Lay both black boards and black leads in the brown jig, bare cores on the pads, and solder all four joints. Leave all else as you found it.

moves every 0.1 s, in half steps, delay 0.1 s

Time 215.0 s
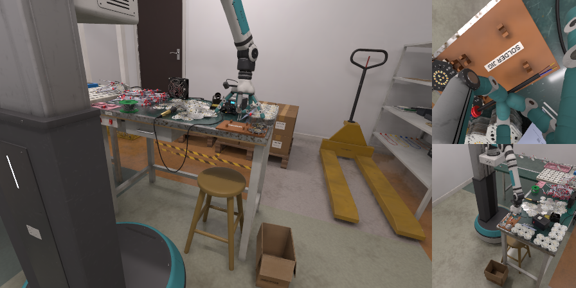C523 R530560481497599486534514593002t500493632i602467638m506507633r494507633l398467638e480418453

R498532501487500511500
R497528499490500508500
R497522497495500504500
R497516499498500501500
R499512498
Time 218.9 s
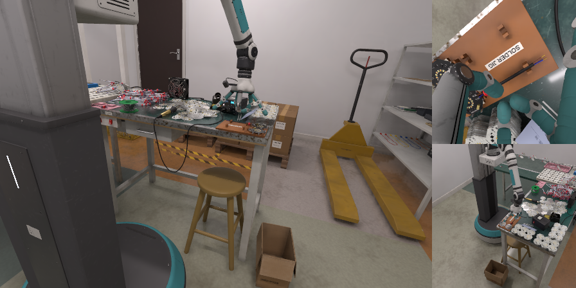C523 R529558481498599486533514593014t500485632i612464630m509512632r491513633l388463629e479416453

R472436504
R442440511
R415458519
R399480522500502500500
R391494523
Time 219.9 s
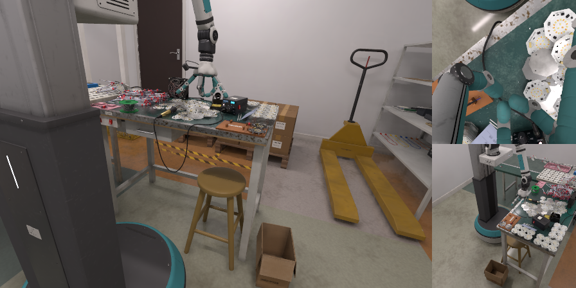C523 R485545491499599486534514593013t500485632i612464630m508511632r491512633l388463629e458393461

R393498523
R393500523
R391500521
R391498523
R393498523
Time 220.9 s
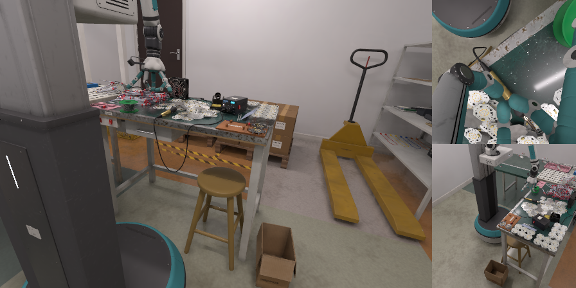C523 R425545504499599486536514592013t500485632i612464630m508511632r491512633l388463629e422388475

R393498523
R393498523
R393498523
R396498524501502502500
R395498522
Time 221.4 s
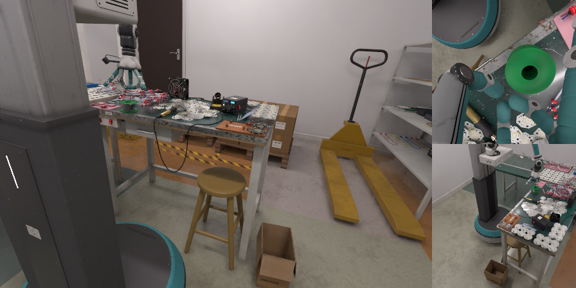C523 R395545510499599486536513592013t500485632i612464630m508511632r491512633l388463629e403390477

R393498523
R393498523
R395500522
R409514519
R431534515
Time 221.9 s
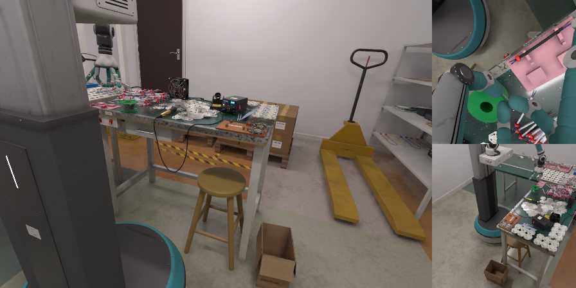C523 R365546517498599486536513592013t500485632i612464630m508511632r491512633l388463629e385395476

R458544507
R482544503
R496530500
R499512498
R501500497
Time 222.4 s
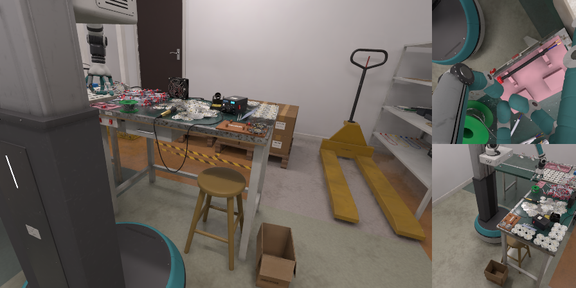C523 R357556519498599486537514592013t500485632i612464630m508511632r491512633l388463629e378406479

hold
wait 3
R503498497
hold
hold
hold
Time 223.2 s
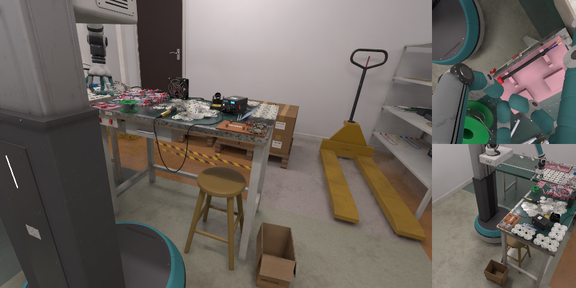C523 R357556519498599486536514592013t500485632i612464630m508511632r491512633l388463629e379406479

R488514502502500506500
R475530507504498511500
R471538509505496513500
R473538508504496511500
R482534504503498508500
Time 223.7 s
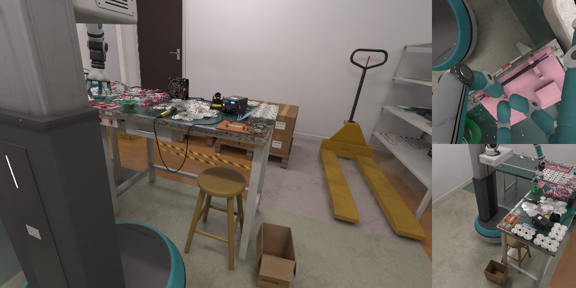C523 R352563521491599488534514593013t500485632i612464630m508511632r491512633l388463629e378411481

R494530500
R499526498
R501522497503500501500
R502512499
hold
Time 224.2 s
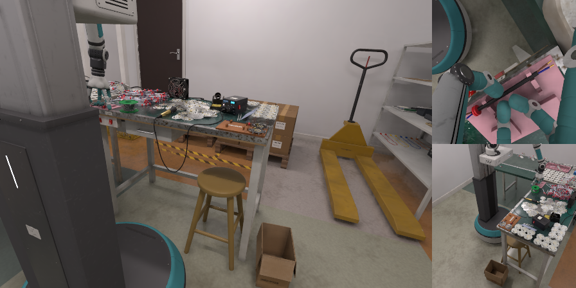C523 R350570521488599490533513594012t500485632i612464630m508511632r492511632l388463629e376419482

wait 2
Rt500503500i501500499m498497500r501498500
Rt500504500m497496500r502497500
Rt500504501m497496500r502497501
Rt500505501m497496500r503496501
Rt500505500m496495500r503496500
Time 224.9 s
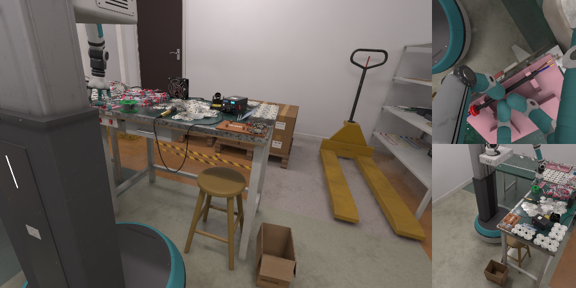C523 R350571522488599490533513594006t500489632i611464631m507509633r493509633l388463629e376419482

R500498496t500505499m495495501r504495500
Rt500501499m498499498r502498498
Rt500503497i501500499m497498495r503497496l502501502
Rt500506495i497501502m495496493r504496494l505502504
Rt500504496i494502505m496496495r504497496l506502505
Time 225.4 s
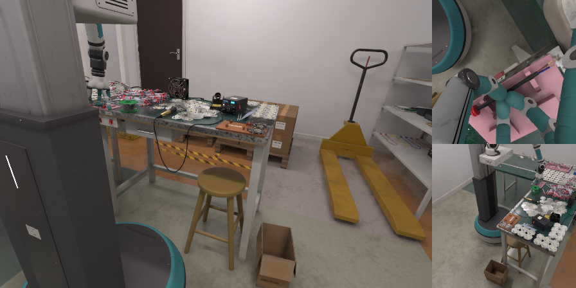C523 R350571521488599490533514594001t500492633i611464631m506507635r494507634l388463629e376419482

Ri493502505l506502505
Ri496501503l506502505
R502494499t500504497i497501502l506502505
R502488499i497501502m495496495l506502504
R501484497r503497496l506502504
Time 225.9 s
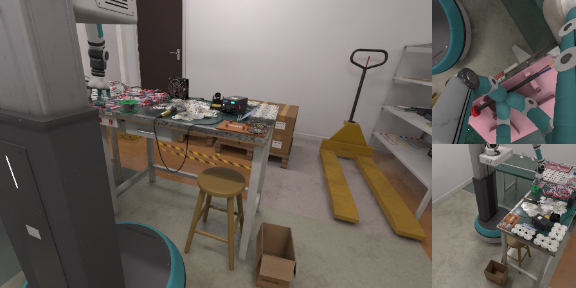C523 R350570521488599490533514594001t500492632i602467639m506507634r494507633l396466637e376419482

R501480497l507502504
R499474498m496496496l507502504
R499470498i503499498l507502504
R501474497l506502503
Rl505502503
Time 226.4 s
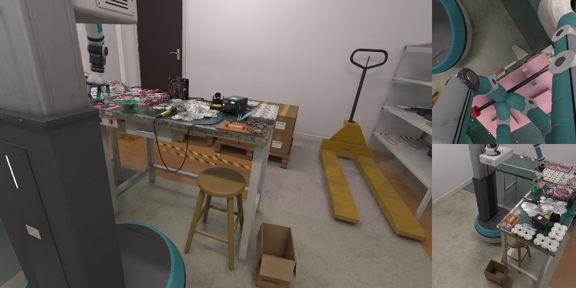C523 R350565521488599490533514594001t500492632i596469643m506507634r494507633l406469642e377414481

hold
hold
hold
R501468497t500503498i503499498r503497497l499500500
R503438497t500502499i504499497m496497497r503498498l497499498
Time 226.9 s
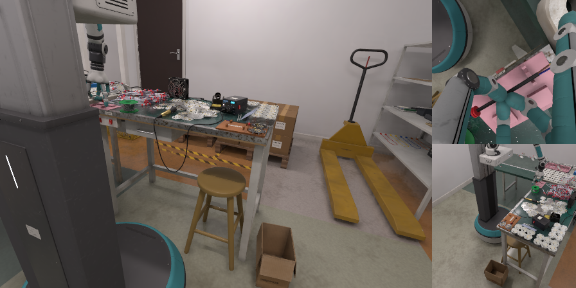C523 R350564521488599490533514594001t500492632i597469642m506507634r494507633l411471645e377413481

R517422494i505498496l495498497
R538424486t500501499i505498496m497498497r502498498l494498496
R564444476497500499500i506498495l493498496
R587470470i507498495l494498497
R599488468499500498500
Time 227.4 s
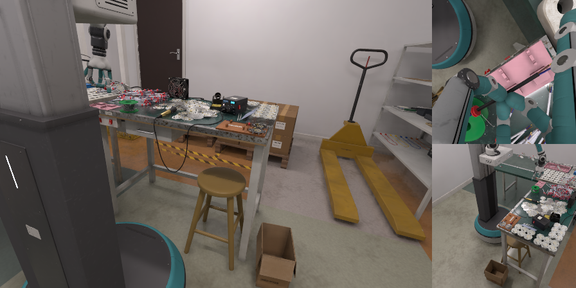C523 R358546519488599490533514594002t500492632i599468641m506507634r494507633l405469642e383396476

R602496464l498499499
R601498462499500498500i503499497l499499499
R602498464499500496500
R602498464l498500499
R602498464l499500499
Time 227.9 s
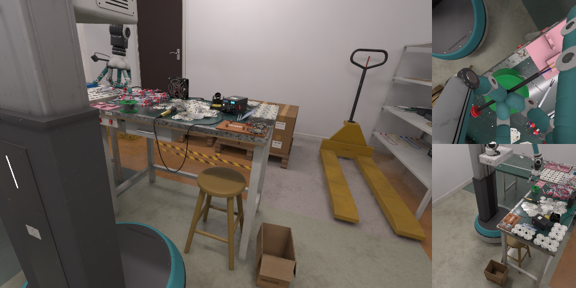C523 R386545510489599489533514593002t500492632i603467638m506507633r494507633l400467639e399390476

R602498464499500496500
R602498464
R603498466i505498496
R605500466499500496500
R602500464
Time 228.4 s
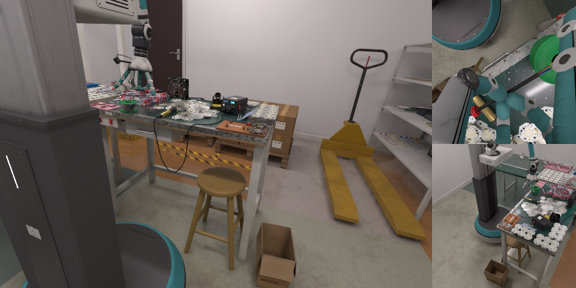C523 R414545501491599488533514593002t500492632i601467639m506507633r494507633l399467638e417387474

R602498464l499500500
R602498464m497498498
R603498466499500496500
R603500466
R603500466499500496500
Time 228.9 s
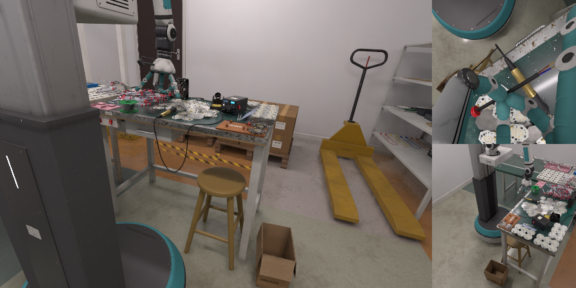C523 R443545492492599488533514593002t500492632i604466637m506507634r494507633l398467638e436386469

R602498464
R602498464499500496500
R603498466
R603498466500500496500
R603498466
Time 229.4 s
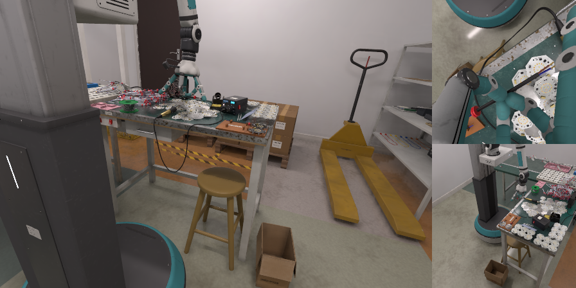C523 R471545482494599487533514593002t500492632i604466637m506507634r494507633l398467638e453388461

R603500466499500496500
R603500466
R601498467499500496500
R601498467
R601500467499500496500
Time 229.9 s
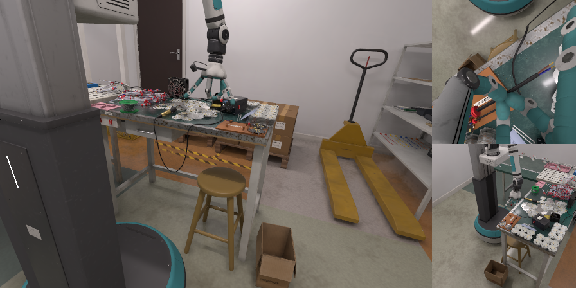C523 R499545473496599487534514593001t500492632i604466637m506507634r494507633l398467638e467392452

R591512469
R578526473
R553542482
R530552489
R511550494
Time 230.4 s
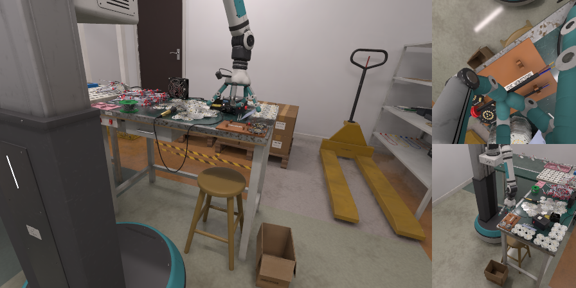C523 R522551466496599486534514593001t500492632i604466637m506506633r494507633l398467638e478402446

R501538497
R498520501
hold
hold
R499498498499500498500
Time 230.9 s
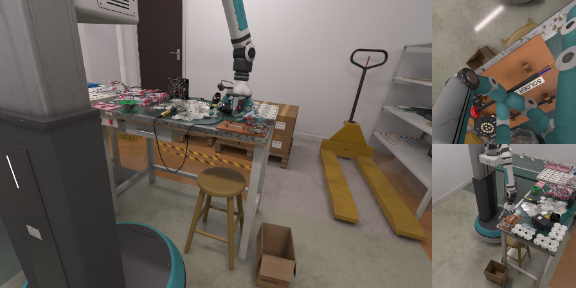C523 R524560466497599486534514593001t500492632i604466637m506506633r494507633l398467638e481410447

R499498498
hold
hold
hold
R496498500
hold
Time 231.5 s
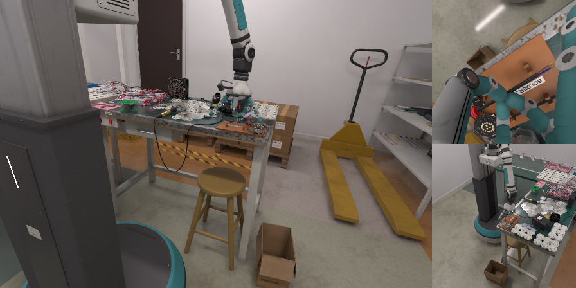C523 R524560466498599486534514593001t500492632i604466637m506506633r494507633l398467638e481410447

hold
hold
R500512500494500507500
R501526502487500511500
R499532503486500509500
R500528500490500508500
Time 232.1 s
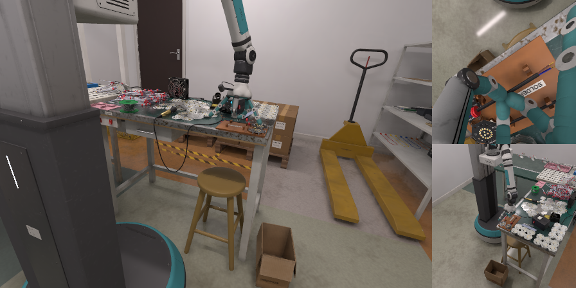C523 R524563466493598481533520592001t500492632i604466637m506506633r494507633l398467638e482415448

R497522499
R497516499498500501500
R497512499
R497510499
R500506500
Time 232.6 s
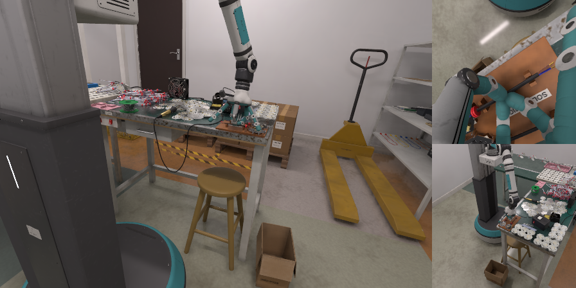C523 R524569466490597476533526591001t500492632i604466637m506506633r494507633l398467638e483423450

hold
hold
Rt500501500m498499499r502499499
Ri501500499m499500500r501500500
Rt500499500i501500500m500501500r500501500
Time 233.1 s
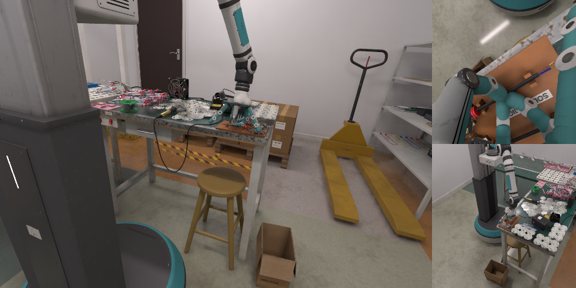C523 R524570466490597476533526591002t500492632i604466637m506507634r494507633l398467638e483424450

hold
Rt500498499m501501499r499501499
Rt500498500i501500500
Rt500496500m502503500r498503500
Rt500495501i502499498m503505500r498504500l496499497
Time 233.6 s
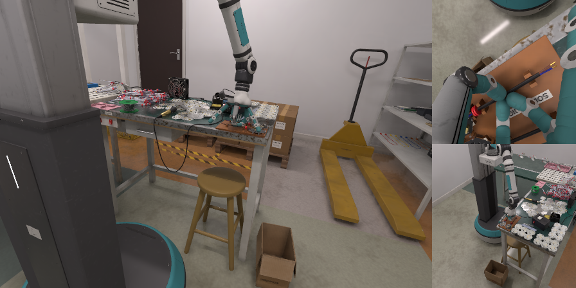C523 R524570466490597476533526591005t500490632i605466636m508508633r492508633l398467638e483424450

Ri505498496m502504500l495498496
Ri507497493l493498495
Rm499501500r500501500l490497492
Ri507498494l493498494
Ri507498494l497499497
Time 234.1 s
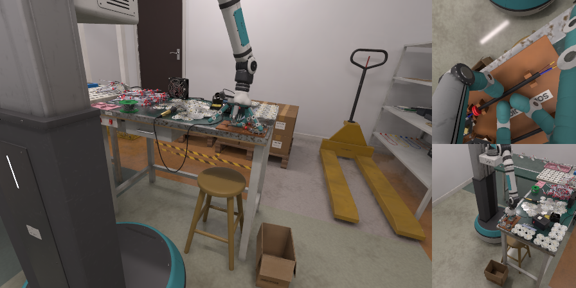C523 R524570466490597476533526591014t500485633i607465635m509512633r491512633l389464631e483424450

hold
R497496499i503499497
R497492499i501500499
R497486499
R499476498504500499500
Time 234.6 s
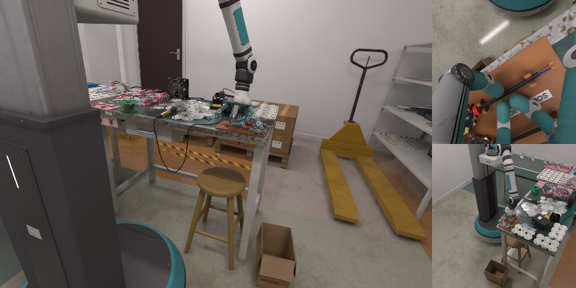C523 R524569466490597476533526591014t500485633i611464630m509512633r491512633l388464630e483423450

R499466498509500495500i502499498
R497454497513500489500
R497448497514500486500
R497464499510500492500i501500499
hold
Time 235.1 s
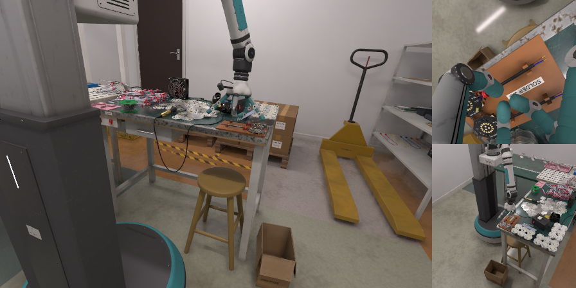C523 R524559466498599485534514593014t500485633i613463629m509512633r491512633l388463629e481410447

hold
R499500498
hold
hold
Rt500485506i505498495m498497501r498503504l501500500
Ri493502506r493510506l513504510
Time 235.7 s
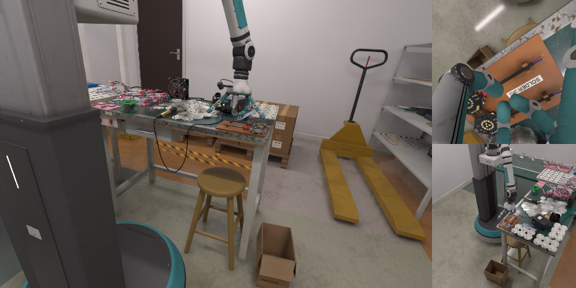C523 R524558466498599486534514593014t500485633i611464631m509512633r491512633l388463629e481409447

Ri490503508m498498502r493510507
Ri487504510m500500503r493511506l513504509
Ri489504508m501501503r492511505l514505508
Ri490504506m502502504r492511505l514505508
Ri491503505m502502504r492512504l514505507
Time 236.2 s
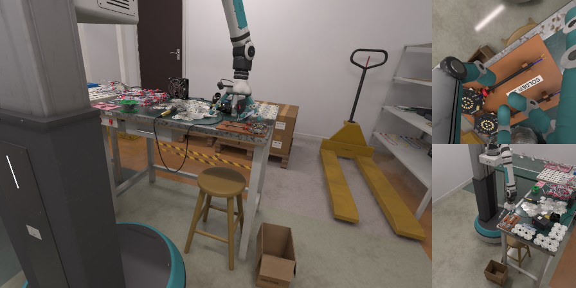C523 R524558466497599486534514593033t500471639i600467639m507511637r482525642l403468641e481409447

Ri493502504r491512503l515505506
Rt500499501i493502503m502502504r491512503l515505505
Rt500498502i494502502m502503503r491512501l515505504
Rt500496504m502503503r491512500l515505504
Rt500492507i495501501m502503504r491512500l516505503
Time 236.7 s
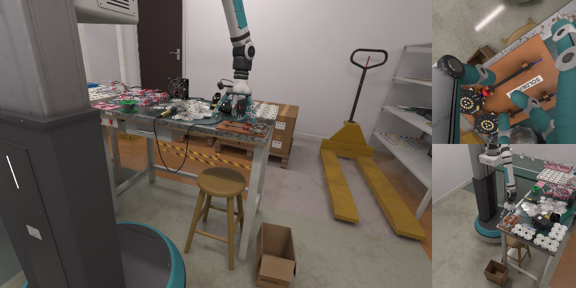C523 R524558466497599486534514593051t500470640i588471645m510514643r469542647l425476650e481409447

R497494499i495502501m502503503l516505502
R496470500500498500500t500495503i494502501l515505501
R489448504502496499500i494502501l511504500
R470438516503490501500i494502501l508503499
R443444525503482501500i494502501l506502499
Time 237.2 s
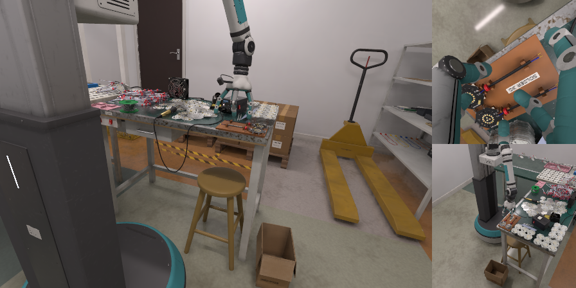C523 R523553466498599487533513594069t500461647i580474647m513518646r461554647l447483653e479404446

R424466537505476502500i494502500l505501499
R413486543505472502500i495502500l505501498
R410496544505470502500i495502500l505501498
R408498545506470504500i495502500l504501498
R408498545506470504500i495501500l505502498
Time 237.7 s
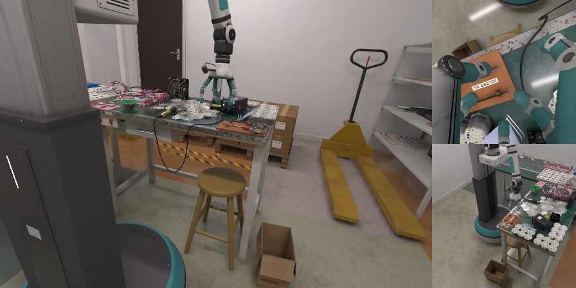C523 R503545477499600490510510599069t500461647i572477648m513518646r460554647l456485651e467392452

R408498545505470502500i495501499l505502498
R407500543507470502500i496501499l504502498
R410498544507470502500i497501499l504501498
R410498544505470502500
R410498544504470500500l501500499
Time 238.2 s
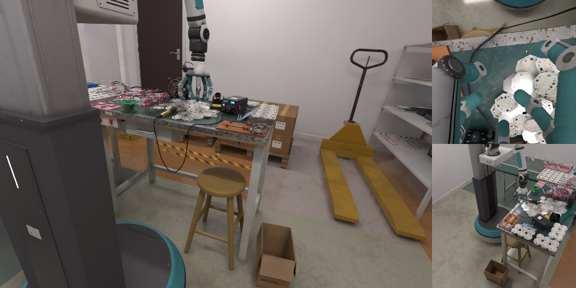C523 R477545490500600495481505598069t500461647i565479647m513518646r460554647l462488648e454388461

R410498544506470500500
R410498544507470502500
R410500544507470502500
R413502543504470500500
R428518535504476500500
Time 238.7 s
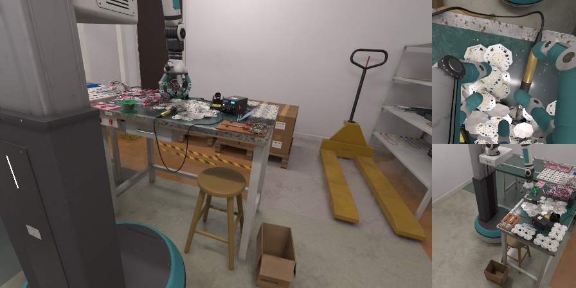C523 R452545502501600500454500589069t500461647i564479646m513518646r460554647l463488647e438387469

R448534526504482500500
R473540512503490501500
R491534503
R499518498
hold
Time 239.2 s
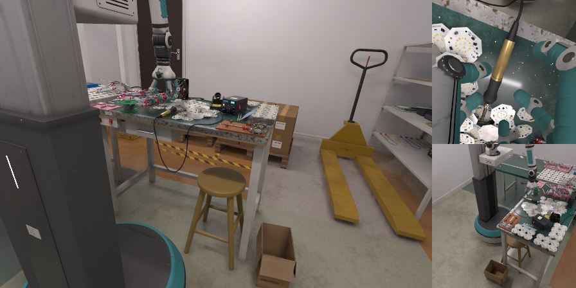C523 R440553509501600502441499581069t500461647i564479646m513518646r460554647l463488647e431394476

hold
hold
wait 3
R503500497
hold
hold
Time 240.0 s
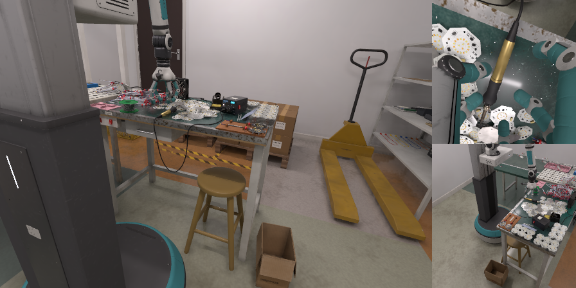C523 R440554509501600502441498581069t500461647i564479646m513518646r460554647l463488647e431394477

hold
R504516499
R504534500502502499500
R504542500
R504538499
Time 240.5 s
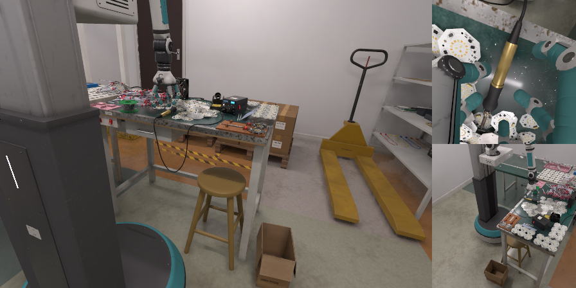C523 R440559509501600503442498582069t500461647i564479646m513518646r460554647l463488647e432398478

R504534499500502500500
R502528499
R501524497
R501520497
hold
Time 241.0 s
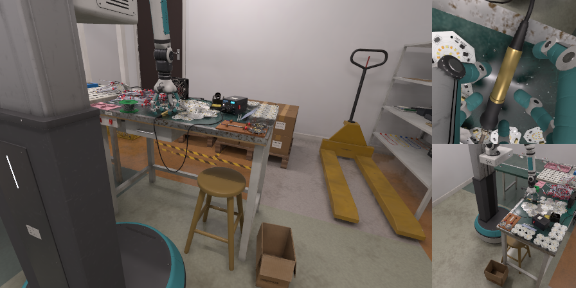C523 R441568509501600502443498582069t500461647i564479646m513518646r460554647l463488647e433406482

hold
hold
hold
Rt500509503i485505500m496495500r509488500l506502502
Ri489504502r507490501
Rt500511501i490503502m496495500r507491501l506502501
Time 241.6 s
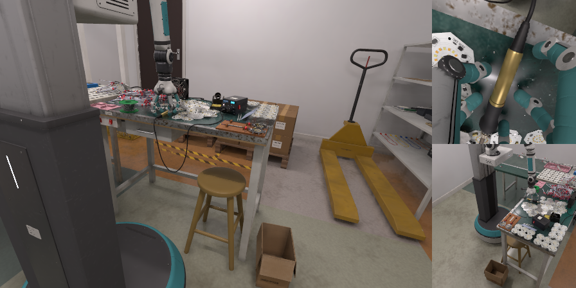C523 R441569509501600503443498582066t500462647i562480647m512517646r462552647l464488647e433407482

Rt500515498i492503502m496495500r506492502l507502501
Ri490503501m496495499r506492501l508503500
Rt500508498i489504500m496495499r506492500l508503499
Rt500508496i489503500m497494499r507491499l510503498
R500500500t500512494i488503499r506490499l508503498
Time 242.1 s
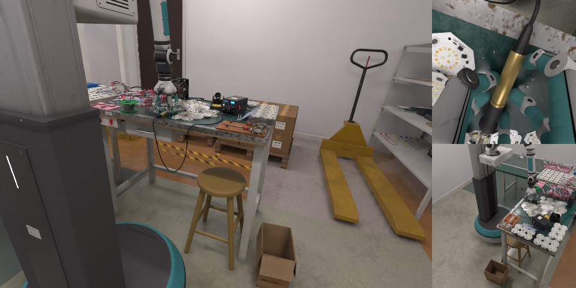C523 R441569509501600503443498582040t500478648i546485649m508512647r472539649l474492649e433407482

Rt500515493i487502498m498493499r505490499l510503497
Rt500517492i486501497m499493499r504489499l510504497
Rt500518491i484499496m499492499r503487498l511504496
Rt500518491i485497496m498490497l511505495
hold
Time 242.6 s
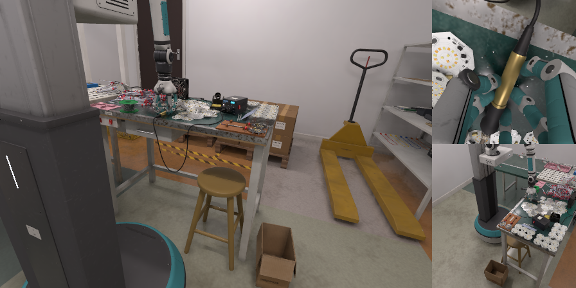C523 R441569509501600503443498582036t500482647i540491649m509513651r477537649l481493648e433407482

R501496497
R501476497t500499500l502502498
R501452497l503502497
R499436498
R492430496498500501500t500505498i491496498r501490498l506507495
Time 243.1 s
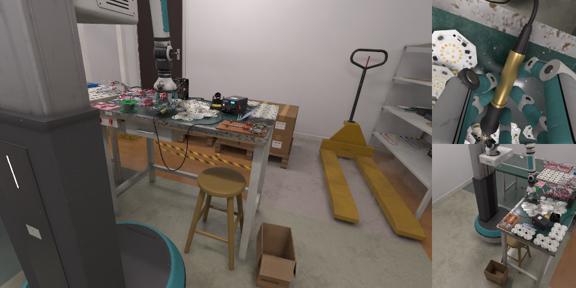C523 R441564509501600503443498582035t500478648i536490648m509511650r477534649l480491648e432403481

R472432493495502504500t500510495i492496498r500492498l509511494
R448436492490506508500t500514494i493496498r499492499l509514494
R424450490485508510500
R408462487481508511500
R401468486479510512500t500503499l503502500
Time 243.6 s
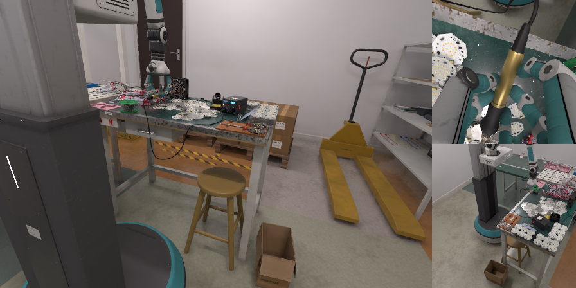C523 R430547507496600496446502584035t500480647i536490648m510511651r478535650l481493647e425389475

R401468486479510512500t500504499l505503499
R402468487480510514500t500506498l507504498
R401470486480510514500t500511496l509508496
R401470486479510512500t500514494m497492497l510511494
R401470486477510513500t500517492l511514493
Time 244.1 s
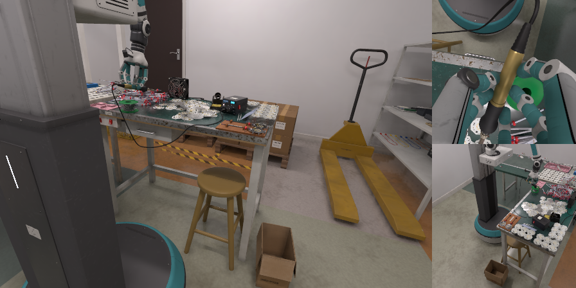C523 R402538503485596477454513588035t500478648i536490648m510510650r477534650l480491649e411386474

R401470486477510513500
R403472485478510510500
R410480487480508510500
R421492489482506509500
R450512493488504507500
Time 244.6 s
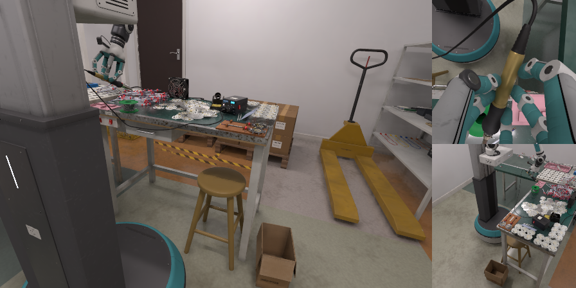C523 R374531499474588460459527587035t500481647i536491648m510512652r479536650l481494648e399387474

R479526495
R497520497499502503500
hold
hold
hold
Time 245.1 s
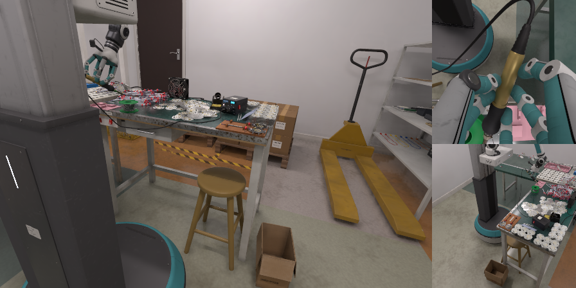C523 R367535498471585456460531586035t500481647i536491648m511512652r479536650l481494648e395392477

hold
R488504502
R477508506
R477510506
R481508505
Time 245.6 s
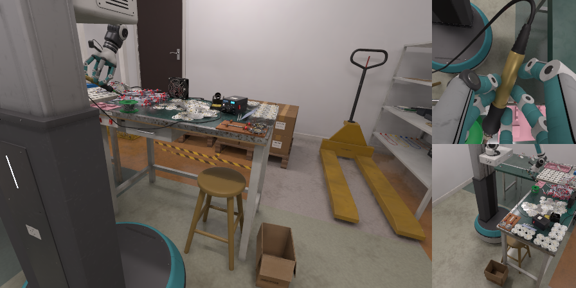C523 R365536499471585456461531586035t500481647i536491648m511512652r479536650l481494648e394394478

R486506503
R492504501
R496500500
hold
Rt500501499l502500498
